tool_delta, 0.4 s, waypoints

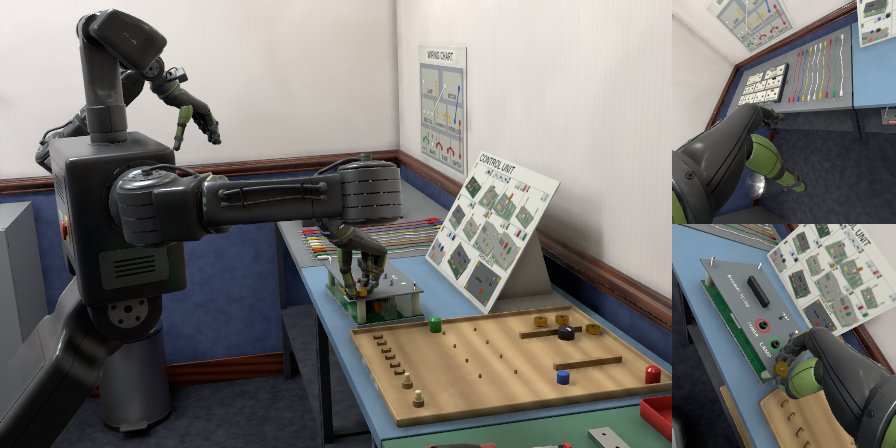R 24 496 1423, 1 100 -1, 72 0 69, 17, tips 15 30 124, 24 62 125, 7 64 125, -10 43 56, -22 42 51. L -350 259 1868, 0 100 0, -70 0 -71, 96, tips 15 12 123, 21 -106 124, 4 -106 125, -13 -107 122, -28 -104 102. Base. Camera 579, -1 25 97, 100 5 0

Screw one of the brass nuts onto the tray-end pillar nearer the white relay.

R499502498500499595485t501513496i499494498m499491496r500500500l500500500 L499500499 B500500500
